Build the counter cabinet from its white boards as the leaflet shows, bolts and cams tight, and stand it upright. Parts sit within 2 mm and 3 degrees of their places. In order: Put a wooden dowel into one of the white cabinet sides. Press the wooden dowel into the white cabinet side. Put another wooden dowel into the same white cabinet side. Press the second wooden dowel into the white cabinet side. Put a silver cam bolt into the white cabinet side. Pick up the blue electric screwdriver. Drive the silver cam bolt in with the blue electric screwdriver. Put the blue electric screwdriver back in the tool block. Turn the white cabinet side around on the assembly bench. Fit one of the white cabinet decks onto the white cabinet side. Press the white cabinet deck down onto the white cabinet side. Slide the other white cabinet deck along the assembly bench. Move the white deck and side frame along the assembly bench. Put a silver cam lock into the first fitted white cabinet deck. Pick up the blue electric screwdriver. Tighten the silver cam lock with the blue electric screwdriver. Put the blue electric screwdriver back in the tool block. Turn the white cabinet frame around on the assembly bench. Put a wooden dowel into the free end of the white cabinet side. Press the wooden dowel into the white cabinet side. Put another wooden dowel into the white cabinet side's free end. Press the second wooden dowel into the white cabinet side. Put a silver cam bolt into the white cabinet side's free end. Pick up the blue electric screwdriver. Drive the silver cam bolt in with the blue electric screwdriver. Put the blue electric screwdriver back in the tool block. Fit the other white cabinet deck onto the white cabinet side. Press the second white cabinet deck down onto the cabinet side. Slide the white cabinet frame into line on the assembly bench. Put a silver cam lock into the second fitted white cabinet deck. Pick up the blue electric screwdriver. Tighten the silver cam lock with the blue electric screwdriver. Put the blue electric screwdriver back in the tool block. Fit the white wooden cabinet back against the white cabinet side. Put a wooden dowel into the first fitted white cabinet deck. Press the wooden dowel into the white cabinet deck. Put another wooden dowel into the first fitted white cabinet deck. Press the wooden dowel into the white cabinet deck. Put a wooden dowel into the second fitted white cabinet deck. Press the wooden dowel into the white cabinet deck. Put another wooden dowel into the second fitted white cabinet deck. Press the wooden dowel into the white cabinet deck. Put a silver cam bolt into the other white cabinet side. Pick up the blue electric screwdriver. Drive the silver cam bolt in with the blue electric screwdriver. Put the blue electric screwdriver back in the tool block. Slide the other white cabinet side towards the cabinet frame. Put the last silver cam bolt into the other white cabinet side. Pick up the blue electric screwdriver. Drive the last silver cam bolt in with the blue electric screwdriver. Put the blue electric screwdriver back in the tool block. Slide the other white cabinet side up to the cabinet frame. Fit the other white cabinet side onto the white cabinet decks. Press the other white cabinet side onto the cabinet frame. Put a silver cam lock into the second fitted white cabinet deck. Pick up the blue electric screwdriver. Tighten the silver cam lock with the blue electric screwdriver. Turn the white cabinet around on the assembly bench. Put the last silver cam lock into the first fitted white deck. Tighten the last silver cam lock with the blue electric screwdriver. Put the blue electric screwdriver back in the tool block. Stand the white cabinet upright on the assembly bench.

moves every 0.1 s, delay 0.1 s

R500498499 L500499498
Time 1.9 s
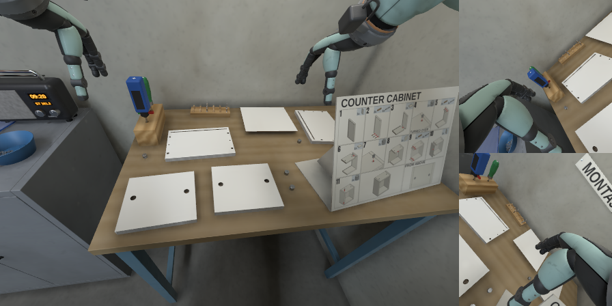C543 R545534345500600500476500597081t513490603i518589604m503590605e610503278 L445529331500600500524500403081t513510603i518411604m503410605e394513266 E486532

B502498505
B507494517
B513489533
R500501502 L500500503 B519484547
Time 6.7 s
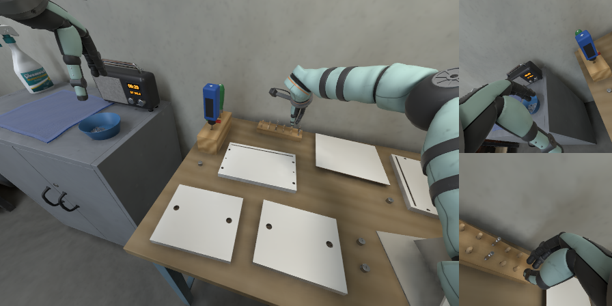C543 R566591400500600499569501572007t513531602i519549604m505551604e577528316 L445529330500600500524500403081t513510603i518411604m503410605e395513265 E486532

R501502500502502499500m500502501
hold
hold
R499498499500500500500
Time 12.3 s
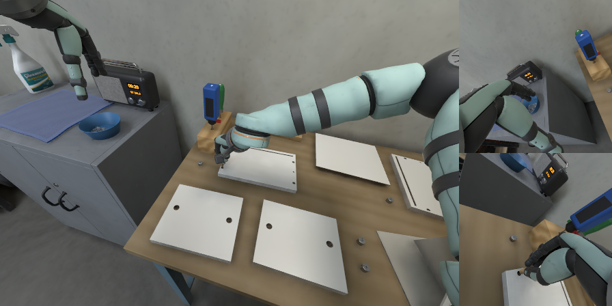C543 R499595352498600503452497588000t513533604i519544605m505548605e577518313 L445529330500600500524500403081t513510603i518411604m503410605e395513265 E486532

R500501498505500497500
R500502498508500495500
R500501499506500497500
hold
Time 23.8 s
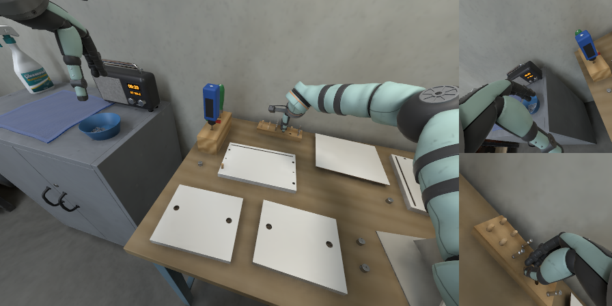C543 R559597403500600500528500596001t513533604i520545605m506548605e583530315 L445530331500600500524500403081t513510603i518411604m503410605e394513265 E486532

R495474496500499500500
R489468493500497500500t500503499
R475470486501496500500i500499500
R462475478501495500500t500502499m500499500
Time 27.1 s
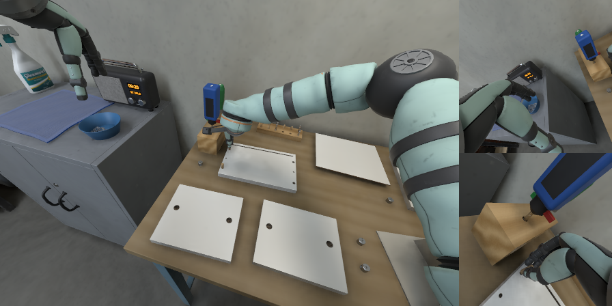C543 R505597375500600504502496600003t513532605i520546606m506548605e564521316 L445529330500600500524500403081t513510603i518411604m503410605e395513265 E486532

R501500499
hold
R500499499
hold
hold
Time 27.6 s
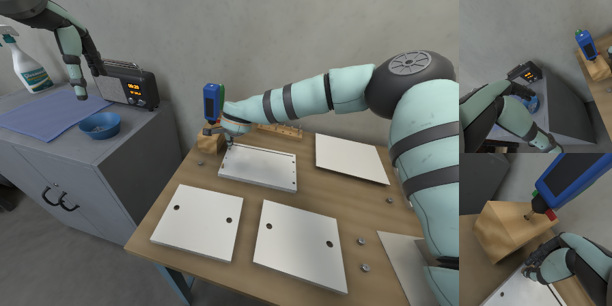C543 R505598375500600504502496600003t513531605i520546606m506548605e564521317 L445529330500600500524500403081t513510603i518411604m503410605e395513265 E486532

Rt500501500
Rt500499500i500501500m500501500
Rt500498500i500502500m500502500
Rt500497500i500503500m500503500
Rt500497500i500503500m500503500
Rt500494500i500507500m500506500
Rt500496500m500504500
Ri500504500
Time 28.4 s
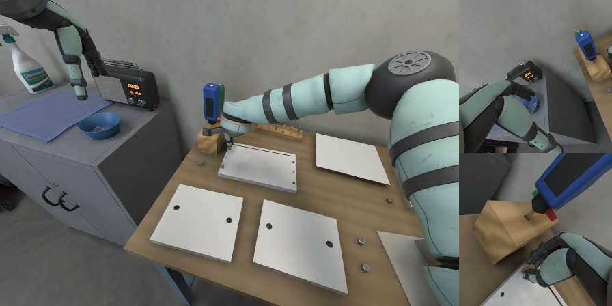C543 R505598375500600504502496600012t513527605i520551606m506552605e564521317 L445529330500600500524500403081t513510603i518411604m503410605e395513265 E486532

hold
hold
R501493499
R501488499
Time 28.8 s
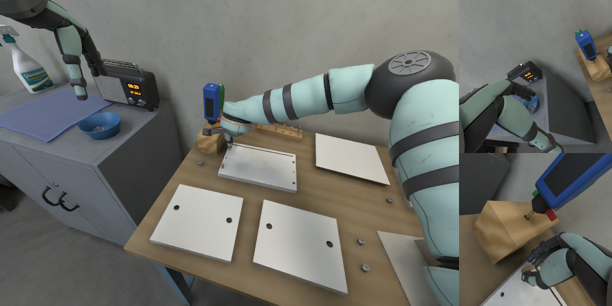C543 R505597375500600504502496600016t513526605i520554606m506554605e564520316 L445529330500600500524500403081t513510603i518411604m503410605e395513265 E486532

R500488500
R500490503
R501493507
R501497509
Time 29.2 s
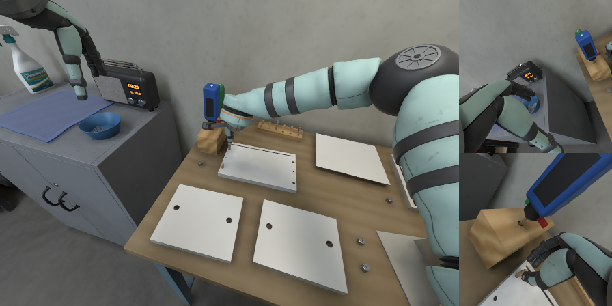C543 R505593377500600504502496600016t513526605i520554606m506554605e564519316 L445529330500600500524500403081t513510603i518411604m503410605e395513265 E486532

R501499506
hold
hold
hold
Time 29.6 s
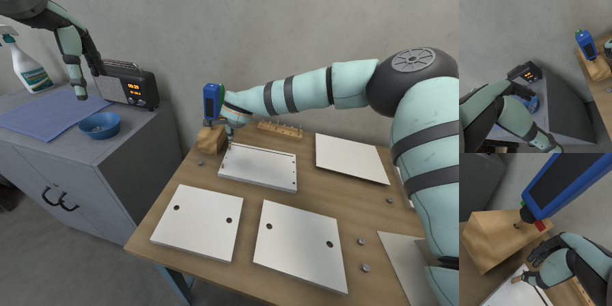C543 R505594378500600504502496600016t513526605i520554606m506554605e564520316 L445529330500600500524500403081t513510603i518411604m503410605e395513265 E486532

R500498499
hold
R500499499
R500501499
R501503499
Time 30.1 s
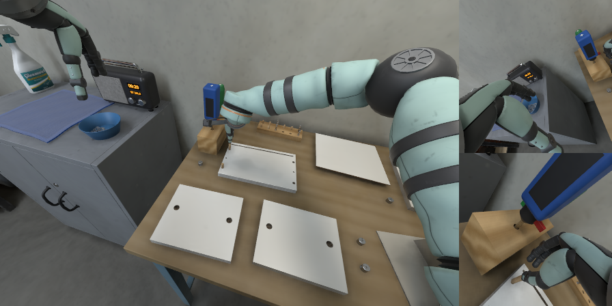C543 R505594378500600504502496600016t513526605i520554606m506554605e563520316 L445529330500600500524500403081t513510603i518411604m503410605e395513265 E486532

R501505499
R501506499
R500507499
R501509500
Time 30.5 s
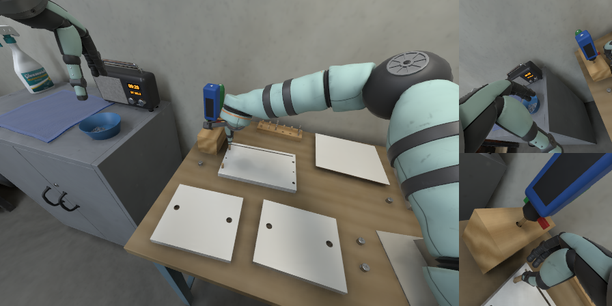C543 R505596379500600504502496600015t512526604i520554606m506554605e563522317 L445529331500600500524500403081t513510603i518411604m503410605e395513266 E486532

R501511500t501499500
R501512500
R502513501t502498501
R502512501t503497501
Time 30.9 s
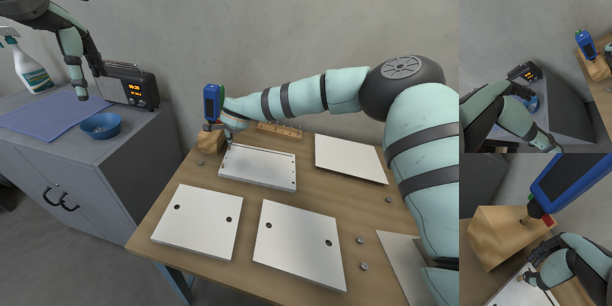C543 R505597379499600504502496600015t511527603i520554606m506554605e562523319 L444529331500600500524500403081t513510603i518411604m503410605e395514267 E486532

hold
Rt503495502
hold
Rt504495502
Rt504494503
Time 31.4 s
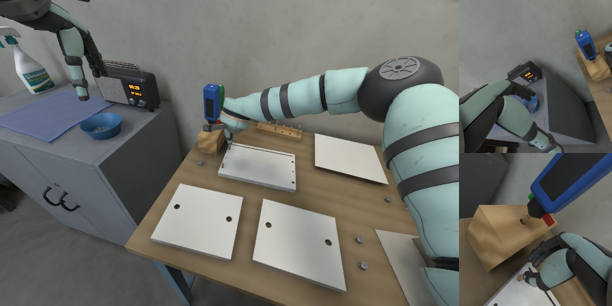C543 R505597379500600503502497600014t511527603i520554606m506554605e562523319 L444530331500600500524500403081t513510603i518411604m503410605e395514267 E486532

R502510502t505494503
R502502502
R502492501t505494502
R501483500t504494501
R500477498t501498500
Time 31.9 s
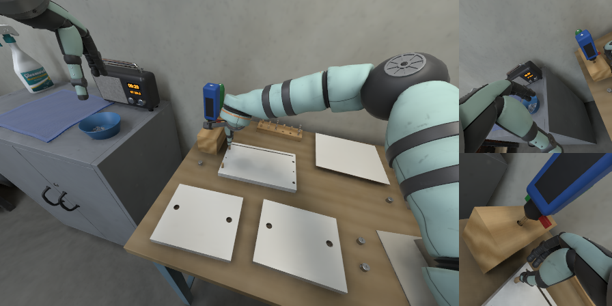C543 R505594378500600503502497600020t516522606i520554606m506554605e563520316 L444530331500600499524499403081t513510603i518411604m503410605e395513265 E486532

R500482496t498502499
Rt497504499
hold
hold
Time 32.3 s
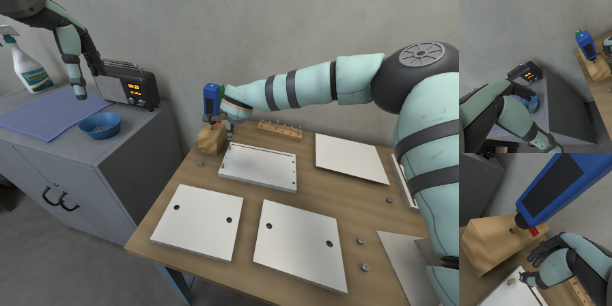C543 R505590379500600504502496600017t513524605i520554606m506554605e564518316 L445529330500600500524500403081t513510603i518411604m503410605e395513266 E486532

hold
hold
Rt500499500i500502500m500499500
Rt499492501i499510502m499493495
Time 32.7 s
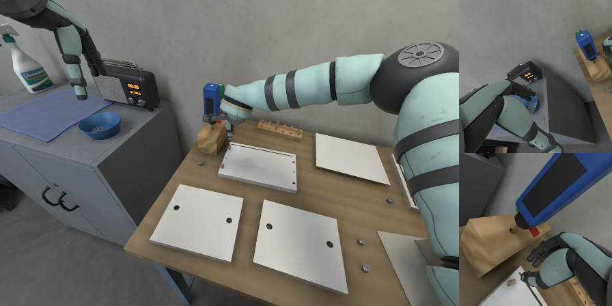C543 R505590378500600504502496600017t513525605i520554606m506554605e564518315 L445529330500600500524500403081t513510603i518411604m503410605e395513265 E486532

Rt499480502i498523502m499484480
Rt500470499i496530499m499483467
Rt501472497i496526496m501490464
Ri495515496m501497478
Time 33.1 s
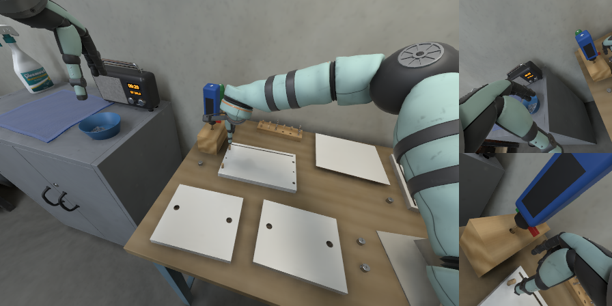C543 R505590379500600504502496600048t513499606i517583606m505536574e564518316 L445529330500600500524500403081t513510603i518411604m503410605e395513265 E486532

hold
Rt500496499m500500496
Ri499500500m500501497
R505495501500501500500t499510501i499495501
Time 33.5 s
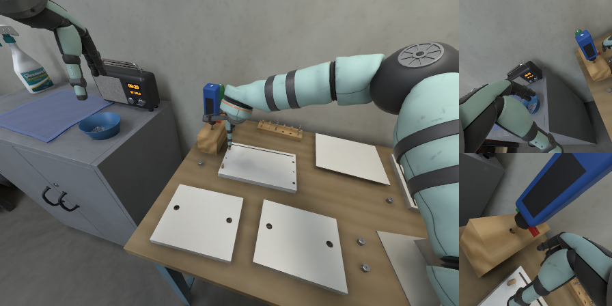C543 R505590379500600504502496600061t513489603i513589604m505536563e564518316 L445529330500600500524500403081t513510603i518411604m503410605e395513265 E486532

R514490506500503500500t499513501i499489501
R525488513499505500500t500512501i500489501
R536489519499506500500t500511500i500487500
R543492523499507500500t500512500i500487500
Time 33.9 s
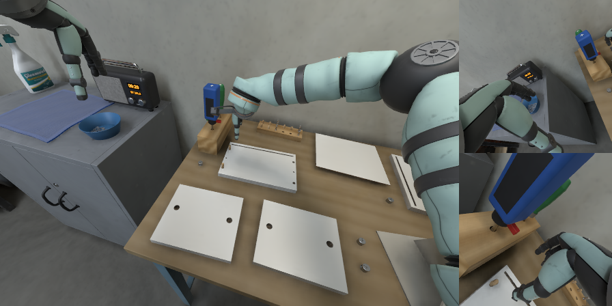C543 R515586384500600503508497600042t513503605i513577605m505537562e569518315 L445529330500600500524500403081t513510603i518411604m503410605e395513265 E486532

R546496524499506500500t500513500i500487500
R546498524500506500500t500512500i500487500
R545499524500506500500t500510500i500488500
R544502524500506499500t500508500i500490500
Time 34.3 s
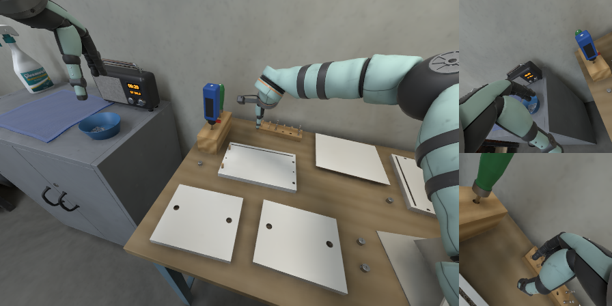C543 R535586395500600501518499598020t512517605i513561605m505537562e576521314 L445529330500600500524500403081t513510603i518411604m503410605e395513265 E486532

R543504524500507499500t500507500i500495500
R538508520500506500500t500503500i500497500
R527513514500505500500t500500499
R515512507500504500500t501509497i501489497m500500499
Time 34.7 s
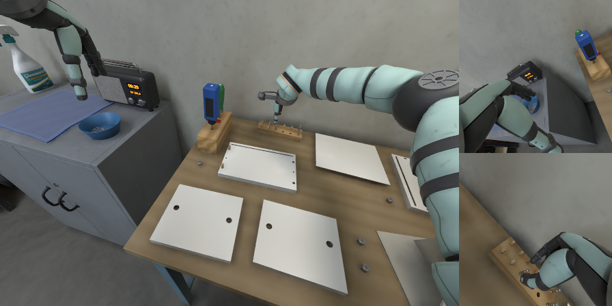C543 R551590404500600500526500596012t513522605i513556605m505537562e577528316 L445529330500600500524500403081t513510603i518411604m503410605e394513265 E486532

R505505501t500502500i500499500m500499500
Rt501509498i501492498m500500499
Rt502516494i503485494m500500497
R500498498t499497501i499504501m500500501
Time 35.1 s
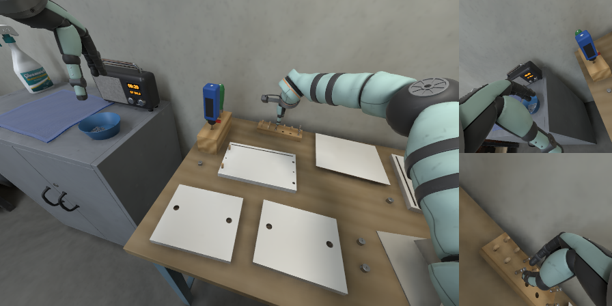C543 R553592405500600500528500596000t514531602i514546603m505537561e578529316 L445529330500600500524500403081t513510603i518411604m503410605e395513265 E486532

Rt499493502m500500501
R500499499i498511503
R499505499i499505501
R499512499
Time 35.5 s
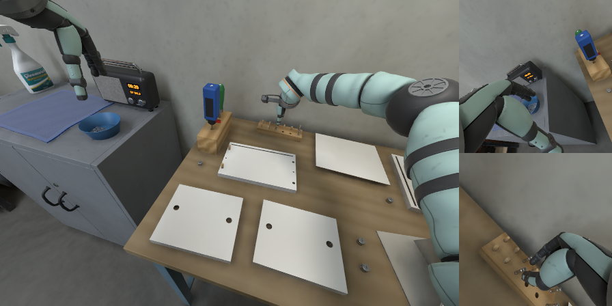C543 R553593405500600500528500596008t513525604i513554605m505537562e577530316 L445529330500600500524500403081t513510603i518411604m503410605e395513265 E486532

R500513499499500501500
R500510499
R500505498
R500500498
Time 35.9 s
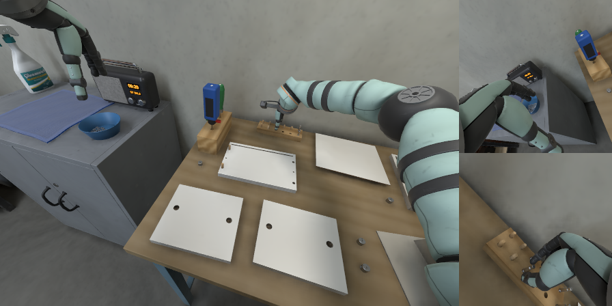C543 R552598405499600499528501596009t513524604i513554605m505537562e577533317 L445529330500600500524500403081t513510603i518411604m503410605e395513265 E486532

hold
hold
hold
hold
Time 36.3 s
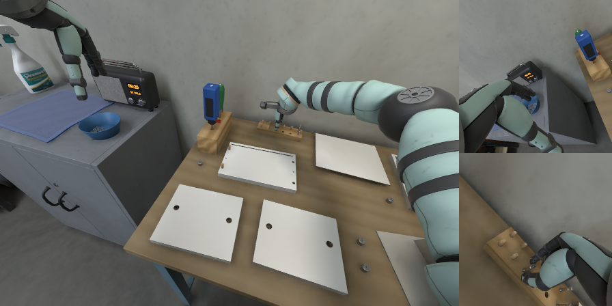C543 R552598405499600499528501596009t513524604i513554605m505537562e577533317 L445529330500600500524500403081t513510603i518411604m503410605e395513265 E486532

hold
R499498498
hold
hold
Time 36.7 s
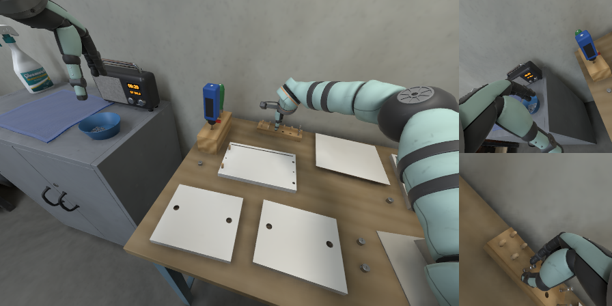C543 R552598405499600499528501596009t513524604i513554605m505537562e577532317 L445529330500600500524500403081t513510603i518411604m503410605e395513265 E486532

R500498498
hold
Rt500505500i500495500
R501498498
Ri500495500
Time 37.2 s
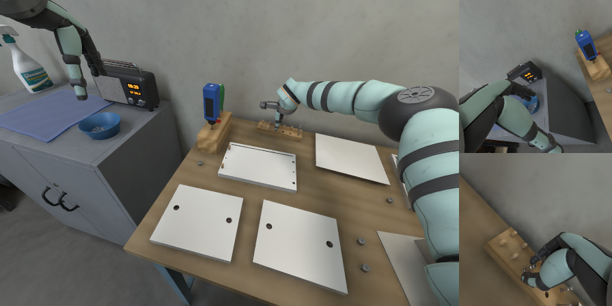C543 R552598405499600499528501596006t513526604i513553606m505537562e577532317 L445529330500600500524500403081t513510603i518411604m503410605e395513265 E486532

Rt500501500i500499500
Rt500504499i501495499m500500499
Rt500501500i500498500m500500501
Rt500501499i500497499m499500500
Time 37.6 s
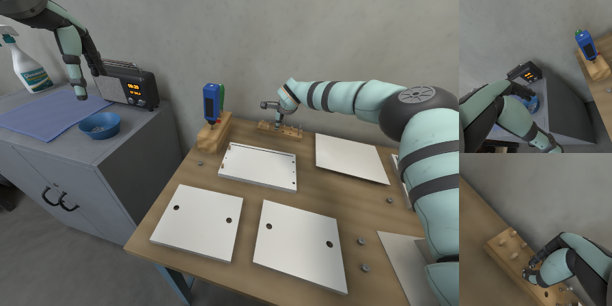C543 R553598405499600499528501596000t513530604i513548605m505537562e577532317 L445529330500600500524500403081t513510603i518411604m503410605e395513265 E486532

Rt500503499i500496499m500500498
hold
hold
Rm500500497
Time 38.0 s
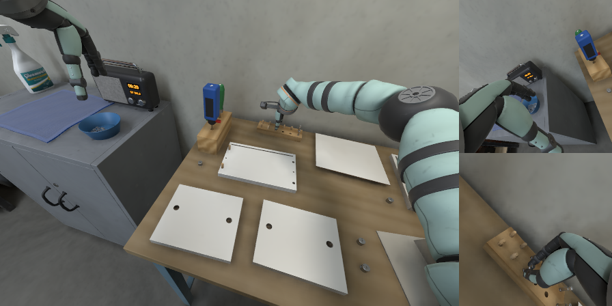C543 R553598405499600499528501596000t513530604i514546605m505537560e577532317 L445529330500600500524500403081t513510603i518411604m503410605e395513265 E486532

hold
Rm500500497
R500497498
R500495498
R500495498
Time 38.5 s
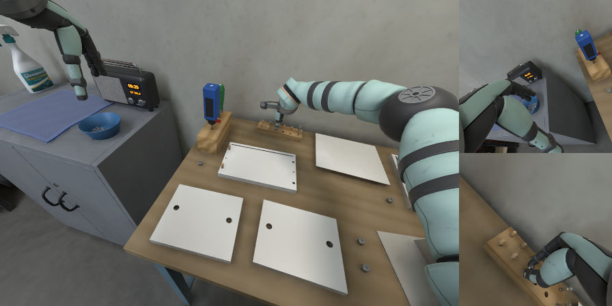C543 R553597405499600499528501596000t513530604i514546605m505537557e577532317 L445529330500600500524500403081t513510603i518411604m503410605e395513265 E486532

R500496498
hold
hold
hold
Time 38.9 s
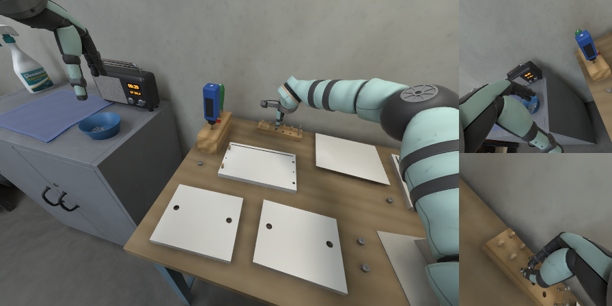C543 R553597405499600499528501596000t513530604i514546605m505537557e577532317 L445529330500600500524500403081t513510603i518411604m503410605e395513265 E486532

hold
R499494498
R500489498
R500485498
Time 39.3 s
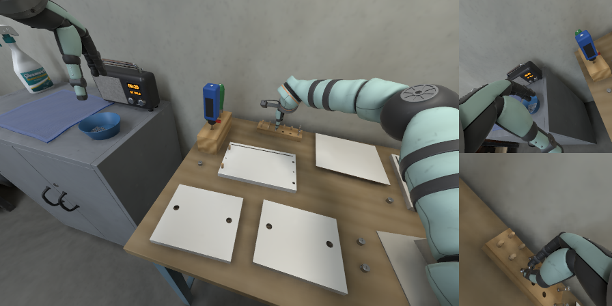C543 R552595405499600499528501596000t513530604i514546605m505537557e577531317 L445529330500600500524500403081t513510603i518411604m503410605e395513265 E486532

R497483496500499500500
R483482485501494499500
R468483472501488499500
R460488465500487500500
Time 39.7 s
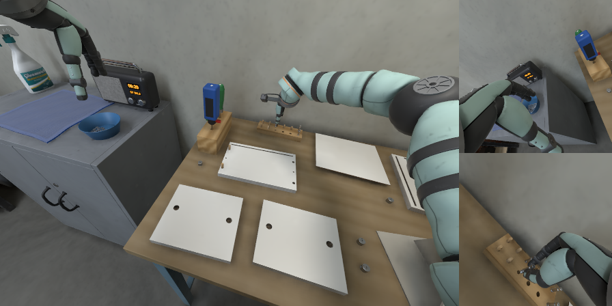C543 R548589401500600500522500598000t513530604i514546605m505537557e580524314 L445529330500600500524500403081t513510603i518411604m503410605e394513265 E486532

R458493463500488500500
R457497462499488500500
R456500462499489500500
R456501462500489500500e489491500
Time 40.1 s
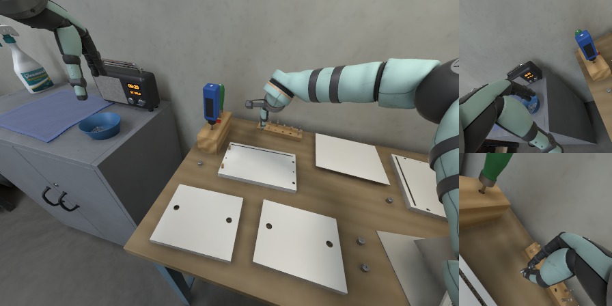C543 R529587386500600500503500600000t513530604i514546605m505537557e579519312 L445529330500600500524500403081t513510603i518411604m503410605e395513265 E486532

R456502462500489500500e486492501
R457505463499489501500e483496503
R459508464499488500500
R468512472500489500500
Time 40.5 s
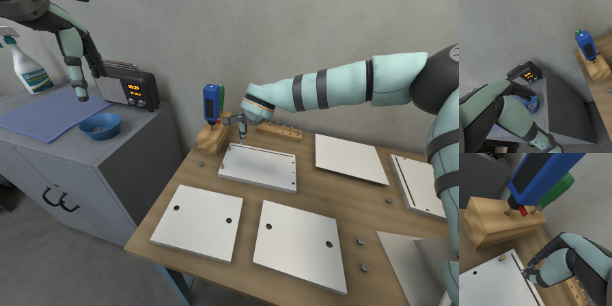C543 R510589370500600500487500599000t513530604i514546605m505537557e573516313 L445529331500600500524500403081t513510603i518411604m503410605e395513266 E486532

R479514482500491500500
R490509490
hold
R501499499500499501500
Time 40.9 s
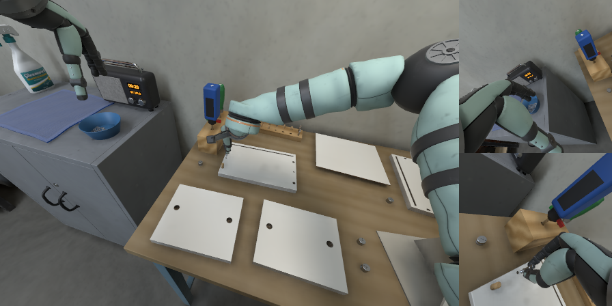C543 R502594363501600500477500597000t513530604i514546605m505537557e570517314 L445529330500600500524500403081t513510603i518411604m503410605e395513265 E486532

R501498499
R501498499500500500500
hold
R501501501
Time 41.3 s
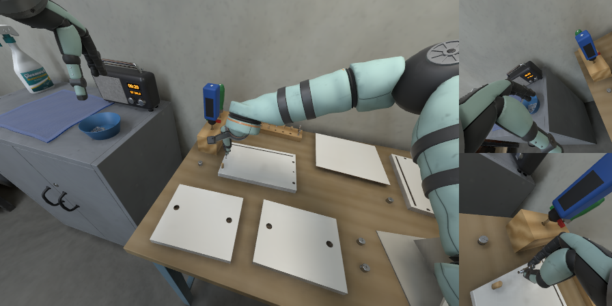C543 R502594363500600500476500597000t513530604i514546605m505537557e571517314 L445529330500600500524500403081t513510603i518411604m503410605e395513265 E486532

R501503503
R501502502
hold
hold
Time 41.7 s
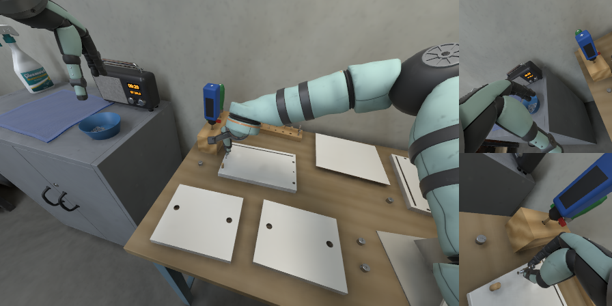C543 R503595364500600500476500597000t513530604i514546605m505537557e570518314 L445529330500600500524500403081t513510603i518411604m503410605e395513265 E486532

Rt501503499
hold
R500499499
R500500498
R500501498
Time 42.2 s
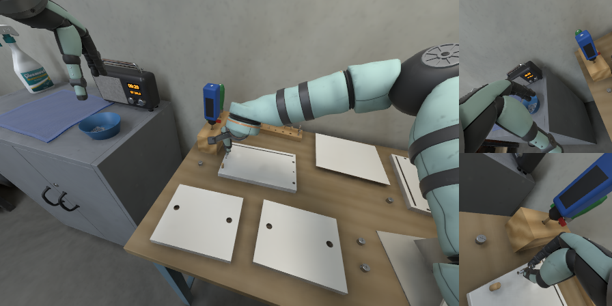C543 R503595364500600500476500597000t513531604i514546605m505537557e570518315 L445529330500600500524500403081t513510603i518411604m503410605e395513265 E486532

R500502499
R500502499
R500501499
R500501499
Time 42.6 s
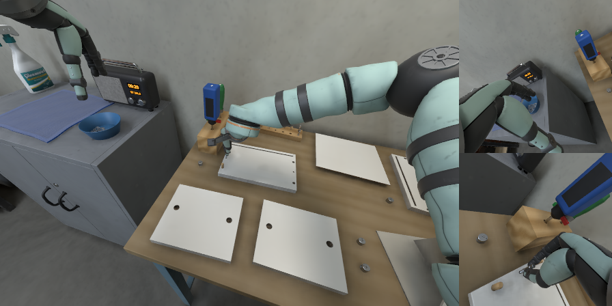C543 R502597364500600500476500597000t513531604i514546605m505537557e570519315 L445529330500600500524500403081t513510603i518411604m503410605e395513265 E486532

R501500499500501500500
R501499499500507500500
R501499498500513500500
R500499499500517500500
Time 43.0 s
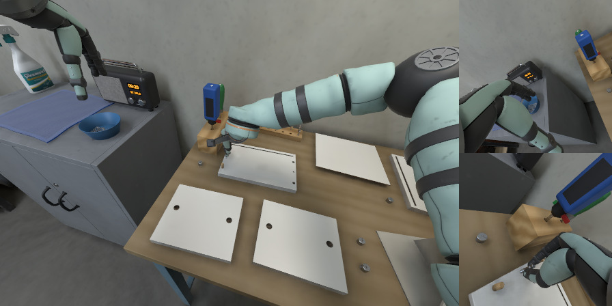C543 R503597364500600500483500599000t513531603i514546605m505537557e568519315 L445529330500600500524500403081t513510603i518411604m503410605e395513265 E486532

R500499499500518500500
R501499498500518500500
R501499498500518500500
R501499499500518500500
